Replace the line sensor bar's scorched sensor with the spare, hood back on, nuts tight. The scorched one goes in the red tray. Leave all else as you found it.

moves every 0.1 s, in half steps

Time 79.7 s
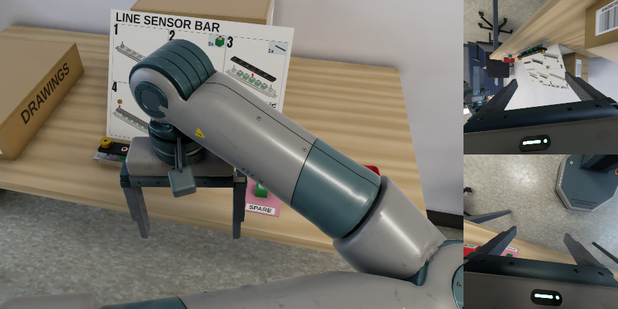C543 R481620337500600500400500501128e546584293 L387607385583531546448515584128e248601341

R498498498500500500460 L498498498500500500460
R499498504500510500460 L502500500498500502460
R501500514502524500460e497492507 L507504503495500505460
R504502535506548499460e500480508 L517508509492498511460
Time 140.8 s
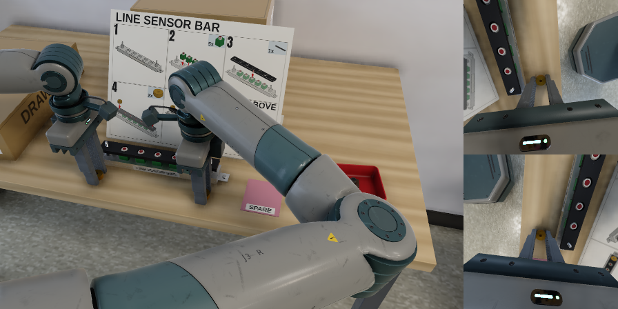C543 R482650381500600500523500597024e535595316 L423650394500600500478500402025e339579375

hold
L498494498
R498484498 L498484498
R498470500 L498468500500498500500
R498458500502496500500 L500450502500482500500
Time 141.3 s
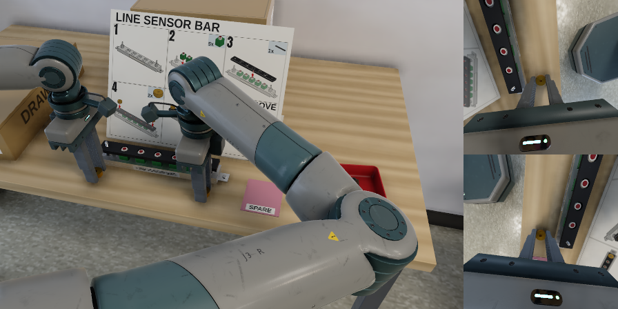C543 R482647381500600500523500597024e535595316 L423647394500600500479500402025e339578376

R500454502500490500500 L501438506500460500500
R501450506500476500500 L502438513500430500500
R503446515500462500500e496474520 L503446519500406500500
R502450521500448500500e496464524 L504458523500390500500
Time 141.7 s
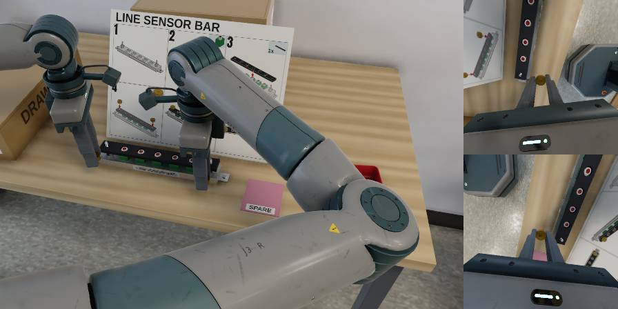C543 R482640382500600500511500599024e535592318 L423638396500600500513500401025e340573376

R503458525500438498500e496470522 L504468523500384500500
R505466527500434500500e491476525 L504474523500384500500
R505474527500432500500 L504480523500384500500
R505478527500432500500e492478521 L504484523500382498500e516492499
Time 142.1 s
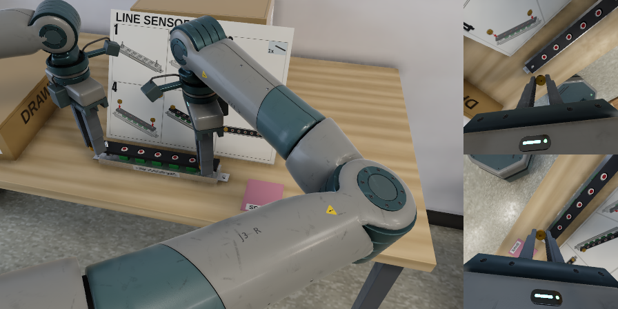C543 R484634387500600499468500595024e534587322 L424633401500600500579500438025e343571375

R505484527502432498500e495476517 L504488523500382498500
R505488527502430498500 L504490523500382498500
R505492527502430500500 L504492521500382500500
R505496527500432500500 L504496521500382500500
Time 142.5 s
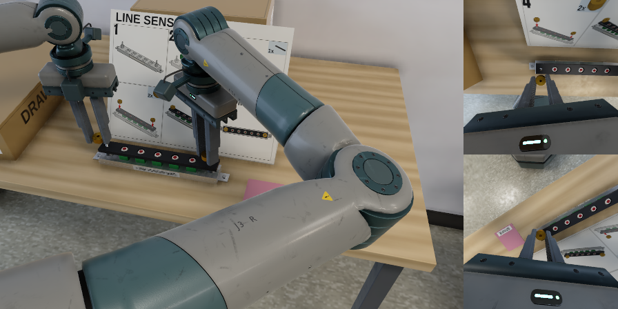C543 R485632392500600500437500578024e533583324 L425632405500600500600500495025e345570375

R505498525500436500500 L504500523500384500500e523500496
R504502521500446498500e489504516 L502504521502394500500
R503506515500458498500e492498513 L503508519502410500500
R500510508502474498500e495498505 L502510511502442498500e514512499
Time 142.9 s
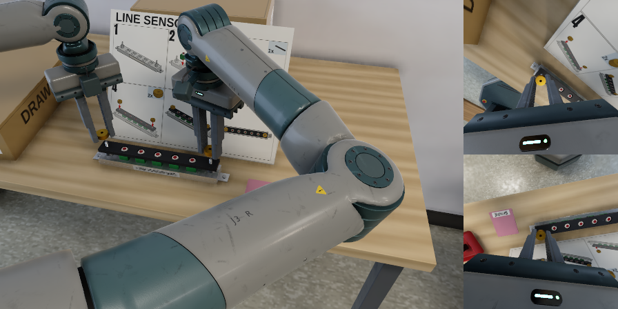C543 R486633396500600500414500550024e531584327 L426633409500600500580500560025e348569374

R500512502 L499514504500470498500
R498510500 L498510500
R498504500
L498500498
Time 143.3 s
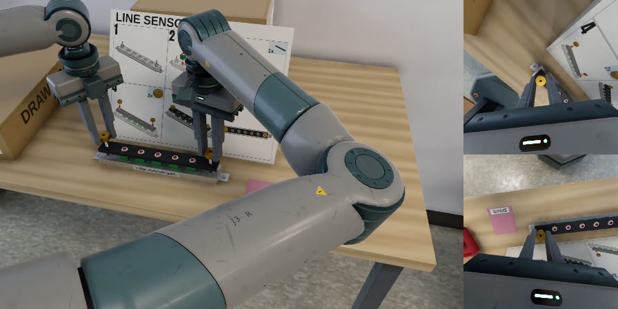C543 R486635396500600501412500547024e531584326 L426635410500600500575500566025e348572374

hold
R498498498
R498498498498500500500
hold
hold
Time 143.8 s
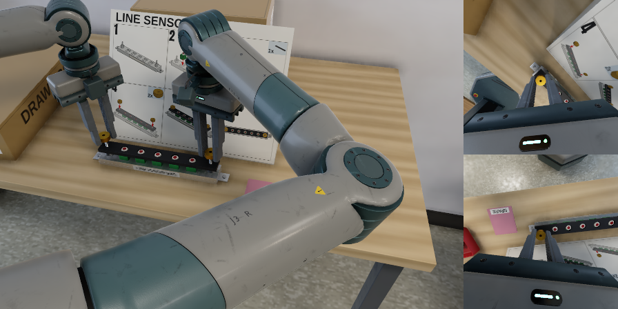C543 R486635396500600500412500547024e531584327 L426635410500600500575500566025e348572374

hold
R496498497 L498500498
R497504495 L498504498
R497508495 L498510498
R496510497 L498512498
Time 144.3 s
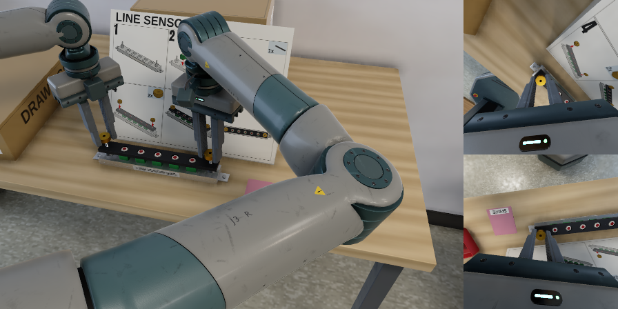C543 R486636396500600500412500547024e531585327 L426636410500600500575500566025e348573374

R498510498 L498512498
R498512498 L496512497
R498510498 L496508497
L496504497
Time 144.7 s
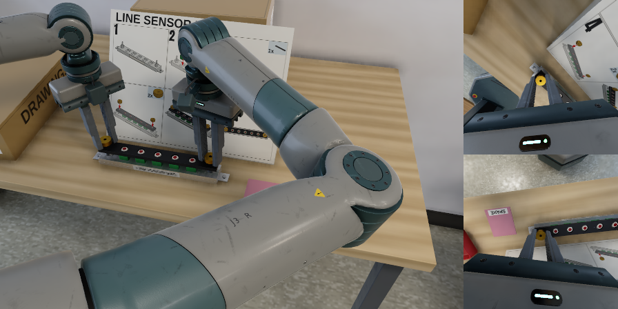C543 R486639396501600500412501548024e531585326 L426639410501600500575500566026e348574374

hold
hold
R496498499500548502500 L497500495500546500500
R496498499502594502500 L497500495500594500500
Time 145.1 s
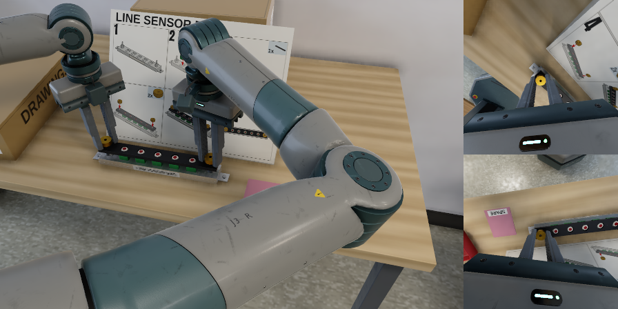C543 R486639396501600500413501549024e531586326 L426639410501600500576500565025e348574374

R496498499502630500500 L497500495500630500500e508498500
R498498500502640500500 L496500497500642500500
R498498500502644500500 L496500497500646500500
R498498500500644500500 L496500497500646500500e508492500
